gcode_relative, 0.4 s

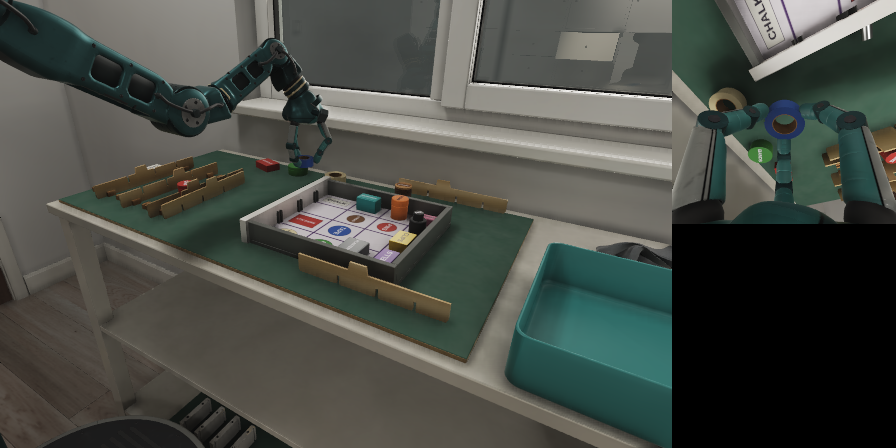R 659 -95 101, 0 1 -100, -57 82 0, 42, tips 0 -29 152, 25 14 152, -26 15 152. Base. Camera -162 -692 407, 77 47 -43, 53 -85 1

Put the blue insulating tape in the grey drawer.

G91 G1 X-48.0 Y-80.1 Z-0.3 A0.1 B0.0 C-16.4 S27.1
